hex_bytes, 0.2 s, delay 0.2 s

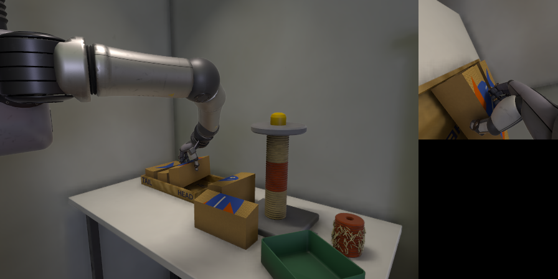R -75 260 923, 7 95 29, -76 -14 63, 50, tips 13 8 104, 18 70 105, 4 71 105, -11 72 102. Base. Camera 1090, 0 17 98, 100 1 0

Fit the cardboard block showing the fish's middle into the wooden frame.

7F27ED87980483180A8ED800800800800800800800800800800800800800800800
